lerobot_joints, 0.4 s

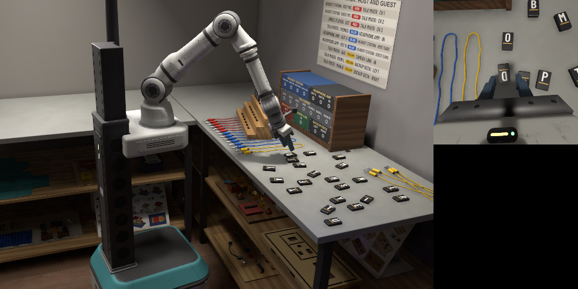R joints 40 41 113 -98 -17 -115, 542 -316 54, 48 -2 -88, -4 -100 0, 44. Torso joints 519. Base. Camera -636 -1766 796, 46 81 -38, 88 -48 3
{"j1.pos": 39.7, "j2.pos": 41.1, "j3.pos": 112.9, "j4.pos": -97.9, "j5.pos": -17.1, "j6.pos": -115.5, "grip.pos": 40, "t1.pos": 518.8, "forward.pos": 0.0, "left.pos": 0.0, "turn_left.pos": 0.0}

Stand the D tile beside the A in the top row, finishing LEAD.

{"j1.pos": 39.5, "j2.pos": 42.6, "j3.pos": 112.1, "j4.pos": -97.3, "j5.pos": -16.7, "j6.pos": -116.5, "grip.pos": 40, "t1.pos": 518.7, "forward.pos": 0.0, "left.pos": 0.0, "turn_left.pos": 0.0}
